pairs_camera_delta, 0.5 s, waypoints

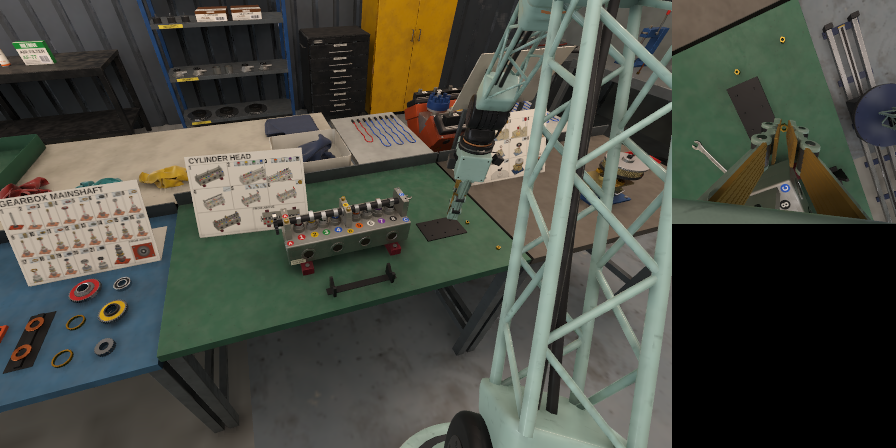R 393 -42 999, 2 72 69, -24 67 -70, 12. Base. Head -16 43. Camera 1621, 0 -73 -68

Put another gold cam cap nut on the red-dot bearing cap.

position x=-192 y=-42 z=-53 rotation rx=-0.9 ry=-26.1 rz=-23.3 grip=-11 | base forward=+0 left=+0 turn_left=+0.0
